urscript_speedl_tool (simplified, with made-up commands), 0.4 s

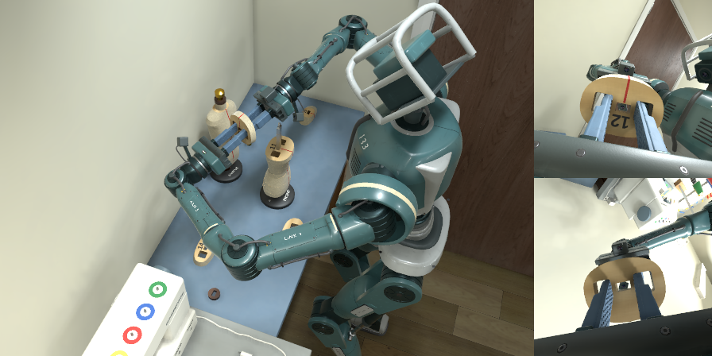R -49 1136 1093, -73 31 -61, 55 -25 -79, 29. L -71 1138 1077, 73 -30 61, 55 -26 -79, 31. Base. Camera 1567, 0 78 63, 100 0 0

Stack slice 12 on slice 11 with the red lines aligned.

right: speedl(in_tool([0.000, 0.000, 0.000, 0.00, -0.02, -0.02]), a=5)
right: rq_move(165)
left: speedl(in_tool([0.000, 0.000, 0.000, 0.00, 0.00, 0.00]), a=5)
left: rq_move(255)
set_base([0.000, 0.000, 0.000])
